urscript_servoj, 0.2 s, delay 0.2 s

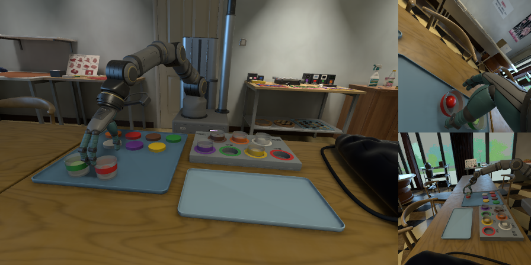R joints 21 49 8 58 -8 36 3, 670 -162 69, 0 0 -100, 97 -26 0, 72, tips 13 -3 105, 20 81 106, 6 82 105. Torso joints 396. Base. Camera 1076 102 299, -93 -6 -36, -9 100 4
servoj([0.3603, 0.8554, 0.1452, 1.0126, -0.1431, 0.6367, 0.0458])
rq_move(27)
set_thumb([0.013, -0.003, 0.105])
set_index([0.020, 0.081, 0.106])
set_middle([0.006, 0.082, 0.105])
set_torso([0.396])
set_base([0.000, 0.000, 0.0000])

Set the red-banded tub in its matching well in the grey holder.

servoj([0.3581, 0.8854, 0.1398, 1.0269, -0.1459, 0.5919, 0.0490])
rq_move(90)
set_thumb([0.013, 0.008, 0.105])
set_index([0.020, 0.070, 0.106])
set_middle([0.006, 0.069, 0.105])
set_base([0.000, 0.000, 0.0001])
